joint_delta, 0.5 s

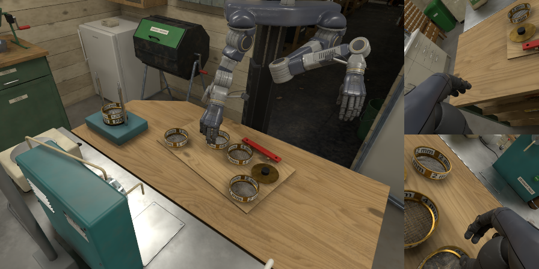R joints 62 28 -48 112 11 -94 20, 463 -358 948, 1 0 -100, 90 -44 1, 26, tips 15 26 124, 24 67 125, 7 68 125, -10 40 66, -21 39 60. L joints -57 74 67 118 -48 -105 -63, 451 142 1069, 0 0 -100, -94 34 0, 96, tips 15 12 123, 21 -106 124, 4 -106 125, -13 -107 122, -28 -104 102. Torso joints 604. Base. Camera 1277 -480 1593, -79 7 -61, 7 100 2

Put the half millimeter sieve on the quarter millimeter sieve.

R508478494491488521489501t500500500i501500500r500500499l500500499 B500500500
